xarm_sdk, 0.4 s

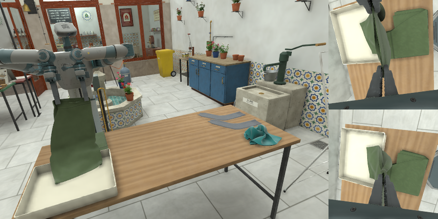R 653 -75 384, 23 0 -97, -97 0 -23, 6. L 656 79 375, 24 0 -97, -97 1 -24, 6. Base. Camera 1851 146 728, -87 31 -39, 36 93 -7
right.set_servo_cartesian([652.8, -74.7, 383.8, -166.4, 0.0, -90.1])
right.set_gripper_position(40)
left.set_servo_cartesian([656.2, 79.1, 374.8, -166.0, -0.1, -90.7])
left.set_gripper_position(40)
base.move(0.0, 0.0, 0.0)

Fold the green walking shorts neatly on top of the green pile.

right.set_servo_cartesian([631.2, -75.4, 377.7, -168.7, 0.1, -90.1])
right.set_gripper_position(46)
left.set_servo_cartesian([634.8, 79.4, 368.2, -168.6, 0.0, -90.4])
left.set_gripper_position(42)
base.move(-0.2, 0.0, 0.0)
